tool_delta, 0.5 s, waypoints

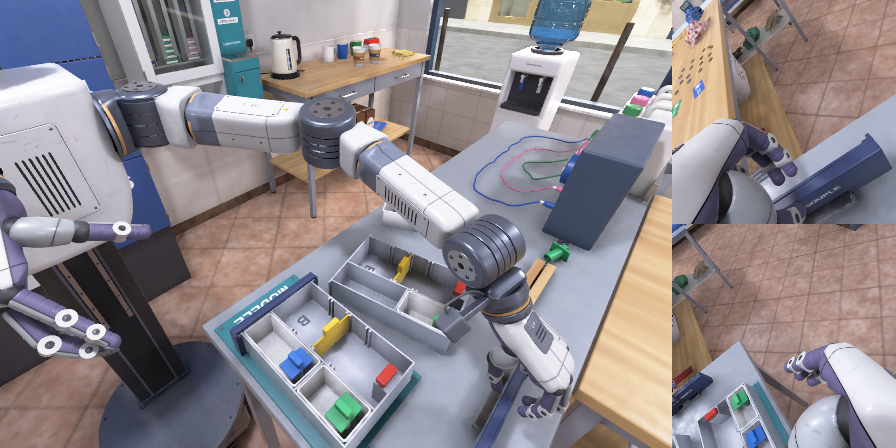R -218 253 223, 79 56 24, 3 36 -93, 96, tips 15 -12 123, 21 106 124, 4 106 125, -13 107 122, -28 104 102. L 242 468 207, 0 100 0, -73 0 68, 24, tips 15 -27 124, 24 -67 125, 6 -66 125, -10 -40 66, -22 -39 60. Base. Camera 1424, 0 62 78, 100 1 0

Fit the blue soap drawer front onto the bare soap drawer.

R500500500 L501500512500500500495t500496501i498503500m498503501r500500500l500500500 B500500500
